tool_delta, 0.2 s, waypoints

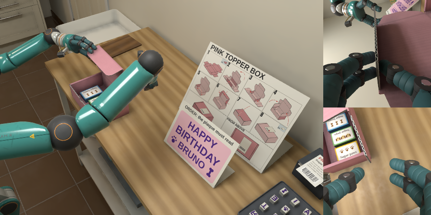R -81 711 849, -21 81 54, 95 5 30, 34, tips 0 -26 146, 12 25 147, -12 25 147. L -275 703 1055, 83 -6 -56, 20 96 21, 0, tips 0 10 144, 12 -9 146, -12 -5 145. Base. Camera 912, 0 69 72, 100 0 0

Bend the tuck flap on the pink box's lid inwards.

R501500500499500501501t500500500i500500500m500500500 L501493498496500477503t500503499i500497499m500498499 B500500500
